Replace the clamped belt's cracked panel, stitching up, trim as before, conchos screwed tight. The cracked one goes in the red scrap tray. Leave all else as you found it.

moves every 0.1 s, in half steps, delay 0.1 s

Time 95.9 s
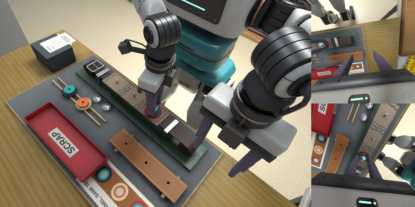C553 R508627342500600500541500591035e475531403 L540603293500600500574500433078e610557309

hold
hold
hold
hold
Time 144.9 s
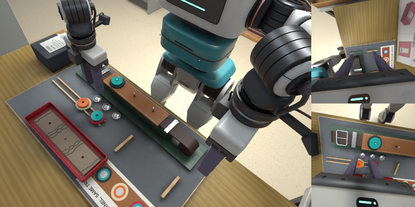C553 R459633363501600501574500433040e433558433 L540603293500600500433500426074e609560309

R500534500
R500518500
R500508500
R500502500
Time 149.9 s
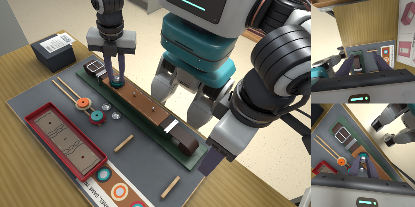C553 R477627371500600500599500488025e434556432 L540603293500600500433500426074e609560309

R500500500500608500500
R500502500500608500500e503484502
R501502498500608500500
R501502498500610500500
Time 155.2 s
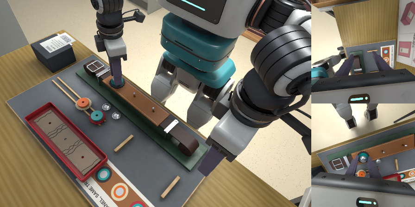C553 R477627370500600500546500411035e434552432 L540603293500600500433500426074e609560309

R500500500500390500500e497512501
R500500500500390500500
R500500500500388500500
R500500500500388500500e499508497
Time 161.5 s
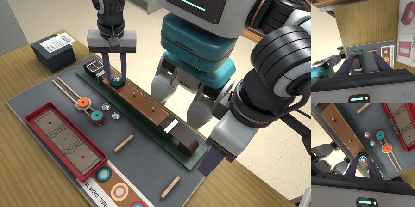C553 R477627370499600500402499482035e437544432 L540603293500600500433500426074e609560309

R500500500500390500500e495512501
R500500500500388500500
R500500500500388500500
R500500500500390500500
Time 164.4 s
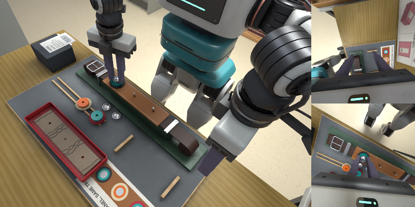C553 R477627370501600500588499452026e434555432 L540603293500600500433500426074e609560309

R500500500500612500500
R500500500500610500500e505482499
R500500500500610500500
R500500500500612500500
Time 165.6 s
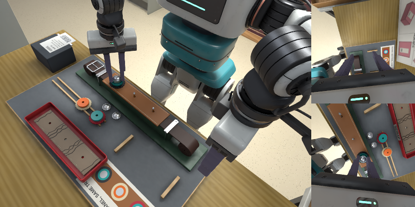C553 R477627371500600500401500487026e437544432 L540603293500600500433500426074e609560309

R500500500500610500500
R500500500500610500500e513474498
R500500500500612500500
R500500500500612500500
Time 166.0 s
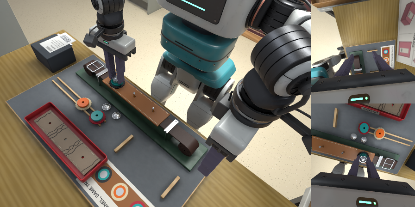C553 R477627371500600500424500565026e439540432 L540603293500600500433500426074e609560309

R500500500500612500500
R500500500500610500500
R500500500500610500500e520470498
R500500500500604500510
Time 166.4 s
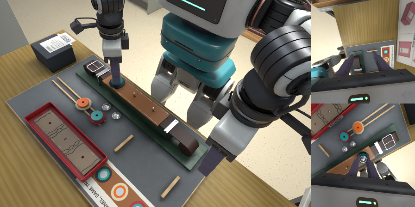C553 R477627370500600500497500600026e442535432 L540603293500600500433500426074e609560309

R500500500502566501509
R500500500502524501500
hold
hold
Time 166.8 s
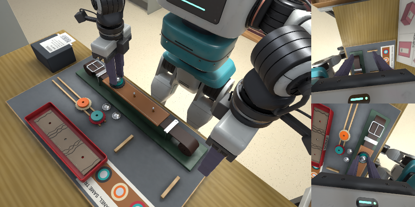C553 R477627370500600501545499589035e445531432 L540603293500600500433500426074e609560309

R500500500500500500500
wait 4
R500500500500454500500
R500500500500408500500
R500500500500390500500
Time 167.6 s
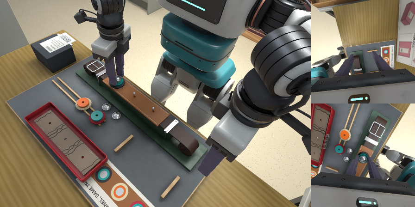C553 R477627370500600501533499594035e444532432 L540603293500600500433500426074e609560309

R498500499500390500500
R500500500500390500500
R500500500500388500500e489518503
R500500500500388500500
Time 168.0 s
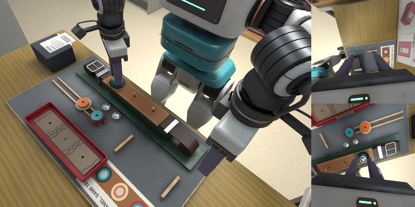C553 R477627370499600500453499588035e440538432 L540603293500600500433500426074e609560309

R500500500501390498500
R500500500501390498500
R500500500500388500500
R500500500500388500500e492516502
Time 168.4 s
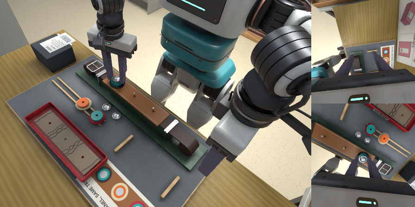C553 R477627370500600500403500524035e438543432 L540603293500600500433500426074e609560309

R500500500500390500500
R500500500500390500500
R500502500500388500500e495514501
R500500500501388498500
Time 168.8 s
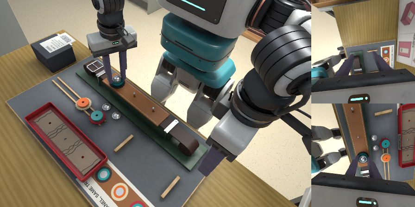C553 R477627370499600500417499444035e436547432 L540603293500600500433500426074e609560309

R500500500500390500500
R500500500500390500500
R500500500500388500500
R500500500500388500500e497514498
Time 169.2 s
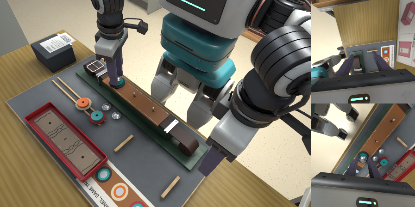C553 R477627370500600499486499401035e435551432 L540603293500600500433500426074e609560309

R500500500500390500500
R500500500500390500500
R500500500500388500500e499510497
R500500500502388501500
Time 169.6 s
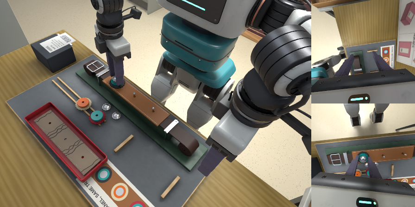C553 R477627370500600499564499423035e434554432 L540603293500600500433500426074e610560309

R500500500502390501500
R500500500500390500500
R500500500500396500500e498510499
R500500500500434500500
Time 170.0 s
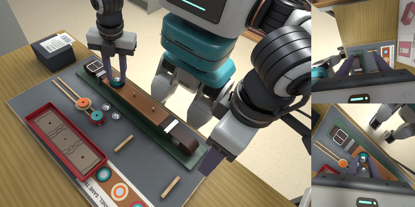C553 R477627370500600500600500495035e434557432 L540603293500600500433500426074e610560309

hold
hold
R500500500500500500484
hold
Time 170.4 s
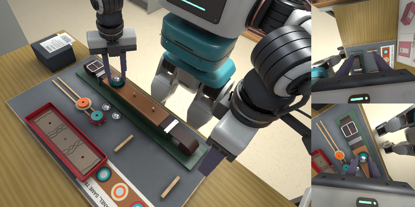C553 R477627370500600500597500525035e434558432 L540603293500600500433500426074e610560309

hold
hold
hold
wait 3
R500500500500548500500
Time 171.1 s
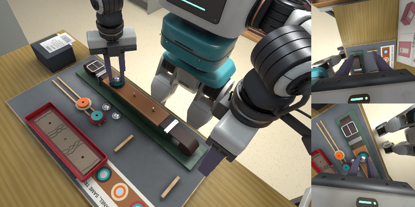C553 R477627370500600500597500525026e434558432 L540603293500600500433500426074e609560309

R500500500500594500500e502488501
R500500500500610500500
R500500500500608500500
R500500500500460500500 L500500500
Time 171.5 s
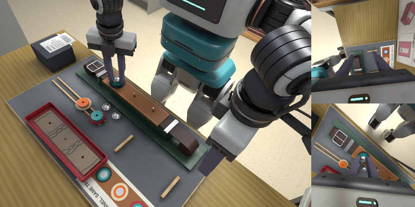C553 R477627370500600500596500472027e434556432 L540603293500600500433500426074e610559309

hold
hold
hold
hold
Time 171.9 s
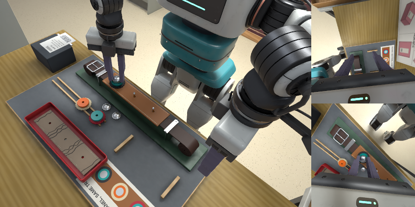C553 R477627370500600500599500488025e434557432 L540603293500600500433500426074e610560309

R500500500500544500500e502490501
R500500500500582500500
R500500500500566500504
R500500500500528500500
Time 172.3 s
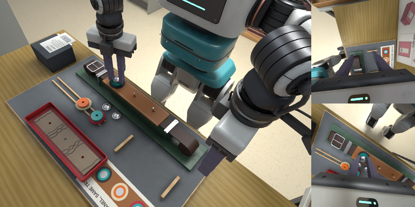C553 R477627370500600500592500461027e434556432 L540603293500600500433500426074e610560309

hold
hold
hold
hold
R500500500500504500511
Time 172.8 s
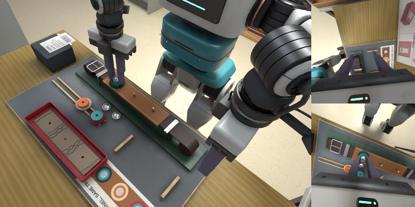C553 R477627370500600500588500452027e434556432 L540603293500600500433500426074e609559309

hold
hold
hold
R500492500
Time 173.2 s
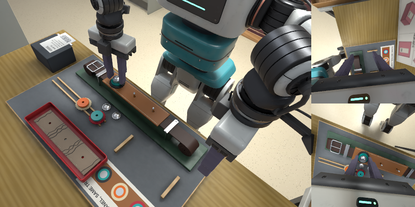C553 R477627370500600500587500450038e434556432 L540603293500600500433500426074e609559309

R500480500
R486472492500502500522
R462472482500506500500
R437482469500512500500
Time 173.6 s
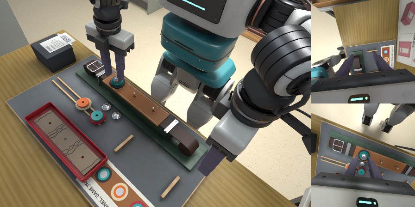C553 R475622369500600500586500449038e434554432 L540603293500600500433500426074e609559309

R417492459500518500500
R407506456502522501500e501506494
R409520457499522502500e503508488
R428544464499516502500
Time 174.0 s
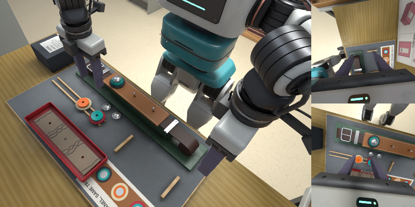C553 R454622359501600500577500436060e434555431 L540603293500600500433500426074e610559309

R457572479499508502500
R482578491
R495556497
R500530500
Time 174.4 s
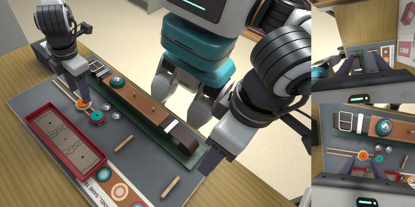C553 R449635357500600501575500433060e434561430 L540603293500600500433500426074e610559309

R501514498
R500506500
R500502500
hold
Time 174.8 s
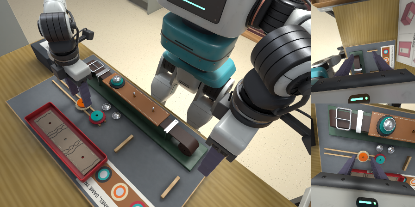C553 R449638356500600500575500433060e434563429 L540603293500600500433500426074e610559309

hold
R502516501
R502532501500498500500
R500536500
R500528500
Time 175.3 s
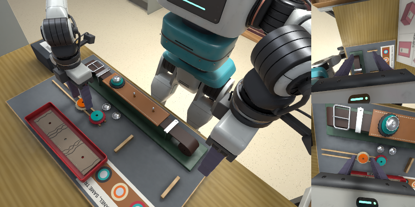C553 R449643357500600500575500434060e433565429 L540603293500600500433500426074e610559309

R500516500
hold
hold
R500500500500500500497
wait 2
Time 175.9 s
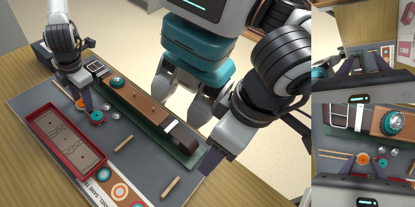C553 R449646356500600500575500434060e433567429 L540603293500600500433500426074e610559309

hold
R500500500500500500497
hold
R500500500500500500497
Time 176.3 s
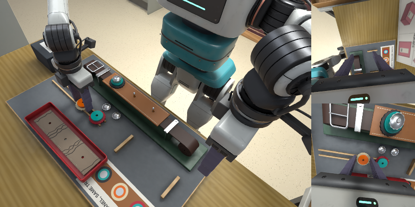C553 R449646356500600500575500434054e433567429 L540603293500600500433500426074e610559309

hold
R500500500500500500497
hold
R500500500500500500497
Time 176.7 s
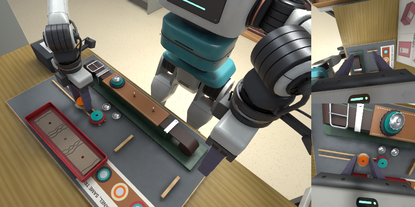C553 R449646356500600500575500434048e433567429 L540603293500600500433500426074e610559309

hold
R500500500500500500497
hold
R500500500500500500497
